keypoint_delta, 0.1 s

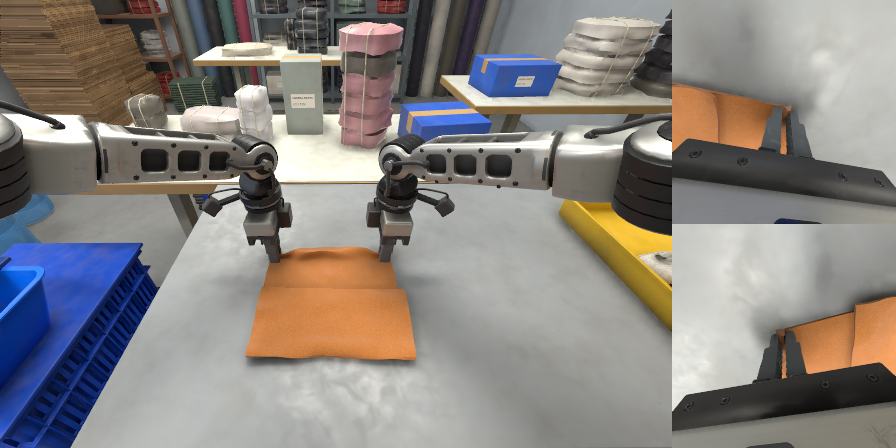R 97 420 406, -4 100 -3, 0 -3 -100, 7. L -122 420 405, 4 100 -4, 0 4 100, 8. Base. Head 0 40. Camera 1175, 0 64 76, 100 0 0

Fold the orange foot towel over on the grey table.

R501500497500500503500500494 L498498500502500494502500503 B500500500 E500499
